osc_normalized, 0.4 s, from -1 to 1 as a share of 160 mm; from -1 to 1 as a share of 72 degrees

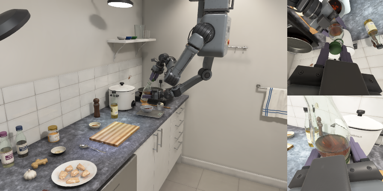R 550 -29 179, 95 31 -3, 31 -92 26, 68. L 468 -20 326, 47 -9 -88, 47 87 15, 31. Base. Camera -234 1686 708, 40 -87 -28, -91 -42 1

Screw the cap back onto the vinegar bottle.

[0.150, -0.051, 0.065, 0.016, -0.057, 0.019, -0.23, 0.183, -0.061, 0.058, 0.000, 0.000, 0.000, 1.00, 0.000, 0.000, 0.000]
